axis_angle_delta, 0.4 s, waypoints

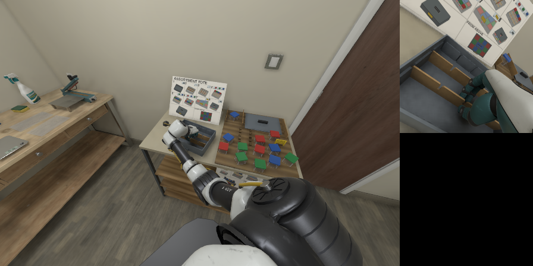R 560 -392 36, 2 -7 -100, 37 -92 7, 10, tips 15 34 124, 24 59 125, 7 59 125, -10 41 57, -22 42 52. Base. Head -40 43. Camera 62 -56 661, 55 -46 -69, -64 -77 1

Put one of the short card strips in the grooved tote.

position: 0.0 0.0 1.1; rotation: -0.33 -0.93 0.16 0.1; gripper: 1.4; thumb: 0.0 -0.1 0.0; index: 0.0 0.2 0.0; middle: 0.0 0.2 0.0; ring: 0.0 -0.1 0.6; little: 0.1 -0.1 0.6
base: 0.0 0.0 0.1
